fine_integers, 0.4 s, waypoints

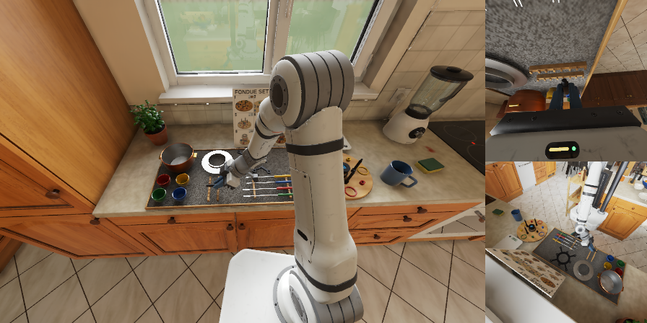R 400 323 67, -12 66 -74, -98 -18 0, 11. Base. Camera 1 161 686, 66 9 -75, 13 -99 0
39970,32321,6670,-19680,16414,7566,1056,0,0,0

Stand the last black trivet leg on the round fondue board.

45002,17899,7873,-22529,18799,3270,0,6,0,1
